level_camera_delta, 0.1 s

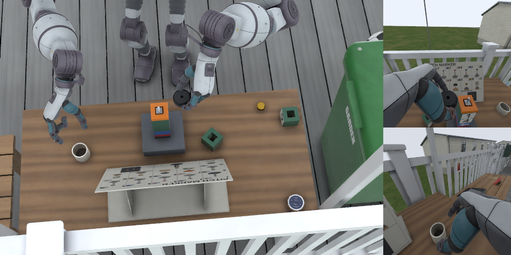R -429 1697 636, 34 81 -48, -82 0 -57, 48, tips 22 11 154, 21 105 154, 9 54 93. L -36 1499 681, -51 85 -13, -26 -1 97, 30, tips 22 -23 153, 23 -91 155, 9 -56 79. Camera 1804, -1 93 36, 100 1 0

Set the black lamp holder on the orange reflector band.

R500500500t500500499i500500500m500500500 L498500500500500500485t503476495i503524495m500501500
